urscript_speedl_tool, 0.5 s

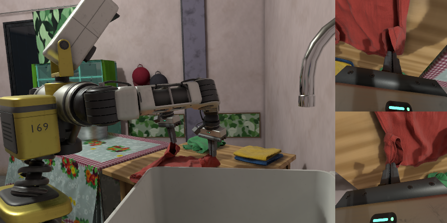R 180 328 1135, 5 98 20, -73 -10 68, 3. L 14 297 1273, 18 98 5, -67 8 74, 2. Base. Camera 400, -1 12 99, 100 5 0

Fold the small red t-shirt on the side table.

speedl(in_tool([0.001, -0.080, -0.023, 0.07, -0.02, -0.01]), a=5) # right
rq_move(242) # right
speedl(in_tool([0.002, 0.143, -0.027, -0.08, 0.03, -0.06]), a=5) # left
rq_move(255) # left
set_base([0.000, 0.000, 0.000])
